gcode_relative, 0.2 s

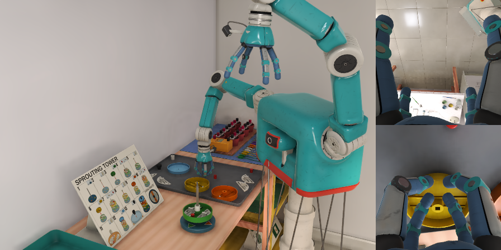R 270 -457 55, 0 0 -100, 18 98 0, 22, tips 0 -18 123, 17 0 123, 0 17 123, -17 0 123. L 394 334 716, 10 0 -100, 0 -100 0, 126, tips 0 73 123, 73 0 123, 0 -73 123, -73 0 123. Base. Camera 839 1264 916, -26 -91 -31, -96 28 -2

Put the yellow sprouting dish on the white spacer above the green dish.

T1 G91 G1 X0.2 Y-0.8 Z-13.7 A-0.5 B0.1 C-0.5 S21.9
